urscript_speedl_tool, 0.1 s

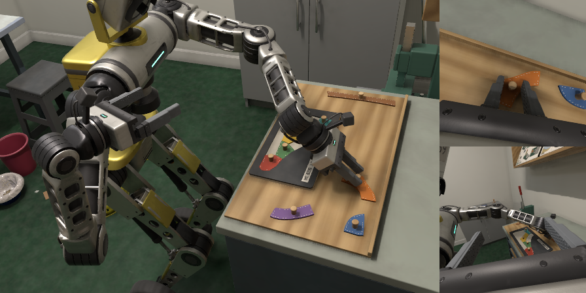R -184 473 674, 71 7 70, 70 -10 -71, 110. L 233 774 721, 66 72 -21, -31 0 -95, 32. Base. Camera 809, -8 66 74, 99 12 0

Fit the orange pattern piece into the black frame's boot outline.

speedl(in_tool([0.000, 0.000, 0.000, 0.00, 0.00, 0.00]), a=5) # right
rq_move(0) # right
speedl(in_tool([-0.002, 0.001, 0.008, 0.00, 0.00, 0.00]), a=5) # left
rq_move(181) # left
set_base([0.000, 0.000, 0.00])
